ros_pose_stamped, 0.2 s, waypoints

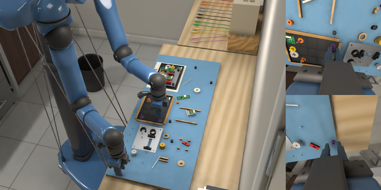R 364 -436 56, 0 0 -100, 0 -100 0, 26. L 446 -81 68, 0 0 -100, 0 -100 0, 12. Base. Camera 821 -1246 1400, -26 67 -70, 95 30 -7
right_pose: {position: {x: 0.3640, y: -0.4357, z: 0.0559}, orientation: {x: -1.000, y: 0.000, z: 0.001, w: 0.000}}
right_gripper: {position: 0.0264}
left_pose: {position: {x: 0.4464, y: -0.0811, z: 0.0680}, orientation: {x: -1.000, y: -0.002, z: -0.002, w: 0.001}}
left_gripper: {position: 0.0124}
base: {forward: 0.0000, left: 0.0000, turn_left: 0.000}

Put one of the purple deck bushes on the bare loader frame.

right_pose: {position: {x: 0.3637, y: -0.4360, z: 0.0541}, orientation: {x: -1.000, y: 0.001, z: 0.001, w: 0.000}}
left_pose: {position: {x: 0.4464, y: -0.0811, z: 0.0660}, orientation: {x: -1.000, y: -0.002, z: 0.002, w: 0.000}}
left_gripper: {position: 0.0080}
base: {forward: -0.0001, left: -0.0001, turn_left: 0.000}
